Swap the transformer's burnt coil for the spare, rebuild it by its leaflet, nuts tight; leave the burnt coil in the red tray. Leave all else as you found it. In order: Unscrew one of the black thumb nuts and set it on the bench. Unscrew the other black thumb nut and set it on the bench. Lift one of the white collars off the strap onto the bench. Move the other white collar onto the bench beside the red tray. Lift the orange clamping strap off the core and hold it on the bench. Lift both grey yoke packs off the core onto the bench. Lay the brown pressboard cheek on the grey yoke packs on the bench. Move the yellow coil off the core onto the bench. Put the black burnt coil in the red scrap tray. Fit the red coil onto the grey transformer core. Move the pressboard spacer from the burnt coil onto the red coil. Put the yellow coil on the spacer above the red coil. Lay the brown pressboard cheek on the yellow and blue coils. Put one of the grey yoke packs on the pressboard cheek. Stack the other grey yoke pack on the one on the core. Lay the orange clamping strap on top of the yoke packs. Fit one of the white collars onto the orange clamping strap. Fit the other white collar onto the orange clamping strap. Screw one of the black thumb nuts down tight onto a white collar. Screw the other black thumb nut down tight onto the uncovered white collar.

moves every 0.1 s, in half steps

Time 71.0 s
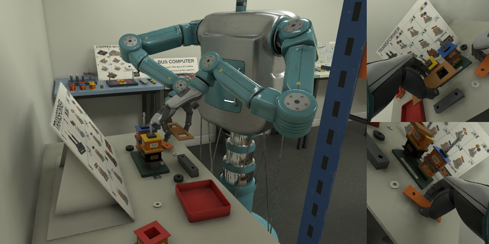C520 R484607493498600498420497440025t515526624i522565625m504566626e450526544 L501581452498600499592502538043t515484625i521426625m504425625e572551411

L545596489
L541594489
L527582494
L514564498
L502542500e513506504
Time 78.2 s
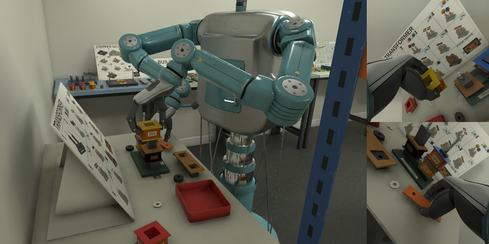C520 R484607493498600498420497440025t515526624i522565625m504566626e450526544 L480572429500600500593500538051t515488624i521423625m504422626e566542408

L503600467e539532504
L501600465e533528505
L501600467e528528508
L501598469
L503582479
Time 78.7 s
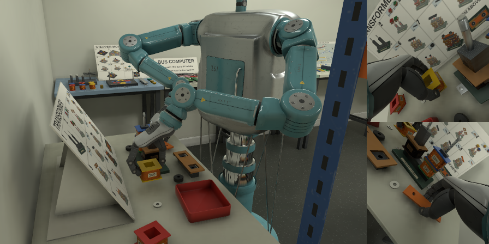C520 R484607493498600498420497440025t515526624i522565625m504566626e450526544 L481598421500600500592500538051t515488624i521423625m504422626e574551410

L501562492
L500542498
L500528500t500484498i500510498m501506498
Lt500495500i500504500m500502500
Rt500516496i500492498 Lt500501500i500499500m500499500
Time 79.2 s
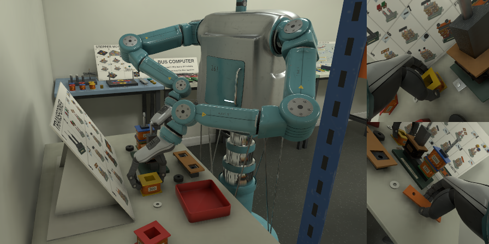C520 R484607493497600498420497440025t515526624i522565625m504566626e450526544 L481606420500600500593500538052t515489624i521422626m504422626e575554412

Lt500501500i500498500m500498500
L500502500t500501500i500498500m500498500
Lt500502500i500498500m500497500
Lt500505500i500493500m500493500
Lt500507500i500490500m500490500
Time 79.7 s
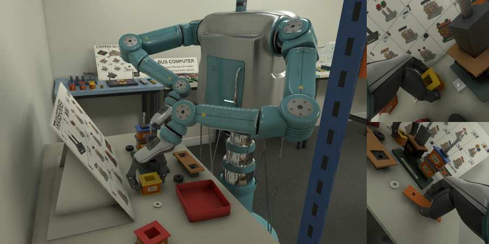C520 R484607493498600498420497440025t515526624i522565625m504566626e450526544 L481606420500600500592500538062t515493624i521417626m504416626e575554412

Lt500504500i500492500
Lm500496500
hold
hold
L500478500
L500458500
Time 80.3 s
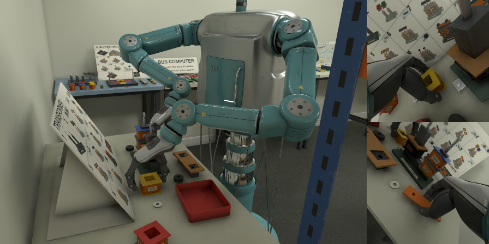C520 R484607493498600498420497440025t515526624i522565625m504566626e450526544 L481605420500600500592500538071t515496624i521411626m504410626e575554412

L500444500
L501442504502500500500
Rt502516496 L499438520507500503500
L499444545513500506500e495486493
L499458571522500509500
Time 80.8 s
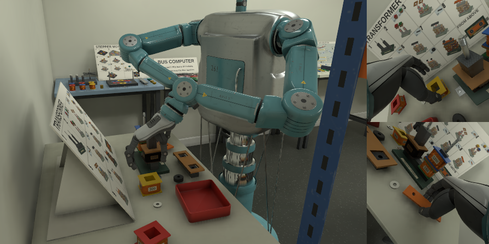C520 R484607493498600498420497440025t515526624i522565625m504566626e450526544 L481590425498600504592500538071t515496624i521411626m504410626e574550409

L499472591526500510500
L499482597528500510500
L498488589526500510500
L500506561519500507500
L501524528
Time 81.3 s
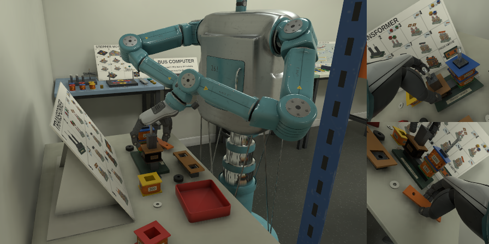C520 R484607493498600498420497440025t515526624i522566625m504566626e450526544 L480586447490596526592500538071t515496624i521411626m504410626e573555414

L499522508
hold
hold
L500500500
hold
L500510500
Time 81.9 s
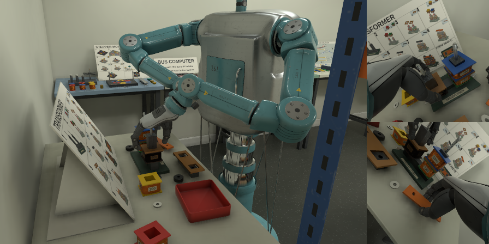C520 R484607493498600498420497440025t515526624i522566625m504566626e450526544 L480588448489596527592500538071t515496624i521411626m504410626e574557415

L500528500
L500538500t500494500i500504500m500505500
L502538500
L502526500500500502500i500504500m500505500
L500512500t500495500i500504500m500505500
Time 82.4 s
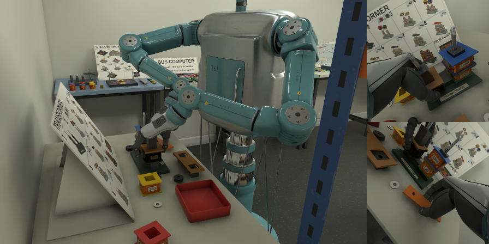C520 R484607493498600498420497440025t515526624i522566625m504566626e450526544 L480596448489596527592500538061t515491624i521415626m504416626e576559416

Lt500495500i500504500m500505500
Li500504500m500505500
L500500500t500501500i500505500m500506500
Li500505500m500501500
Li500505500
Lt500498500i500501500m500502499
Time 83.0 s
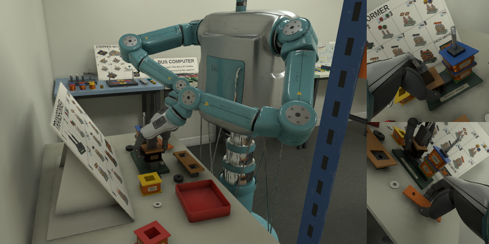C520 R484607493498600498420497440025t515526624i522566625m504566626e450526544 L480596448489596527592500538053t515489624i521421626m504421625e576560416

Lt500490500i500504500m500505499
Lt501483498i500509498m500507498
L500498500t501479497i500513498m501508498
L500496500
L500482500t501479497i500514498m500509498
L500462500
L500446500e487476484
